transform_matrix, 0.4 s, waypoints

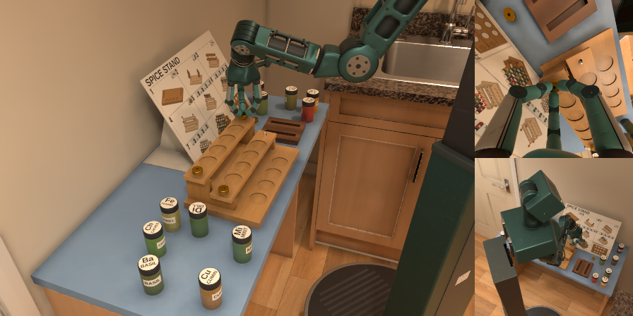R 400 306 132, 0 1 -100, -94 35 0, 11, tips 0 -12 152, 14 8 153, -13 7 152. Base. Camera -497 797 680, 73 -38 -57, -48 -88 -3
matrix: -0.354 -0.935 0.004 0.400 -0.935 0.354 0.006 0.306 -0.007 -0.002 -1.000 0.132; gripper: 0.011; thumb: 0.000 -0.012 0.152; index: 0.014 0.008 0.153; middle: -0.013 0.007 0.152
base: 0.000 0.000 0.000

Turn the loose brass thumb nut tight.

matrix: -0.630 -0.777 -0.003 0.400 -0.777 0.630 -0.004 0.305 0.005 0.000 -1.000 0.136; gripper: 0.012; thumb: 0.000 -0.013 0.153; index: 0.014 0.007 0.154; middle: -0.012 0.007 0.153
